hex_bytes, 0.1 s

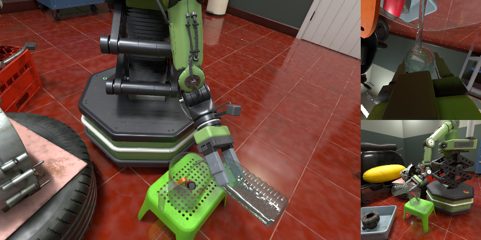R 170 423 284, 39 41 -82, 71 44 55, 63. Camera 798, 8 67 74, 99 -12 0

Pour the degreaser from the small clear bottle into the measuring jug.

7EC7F37F581B7DB81362B
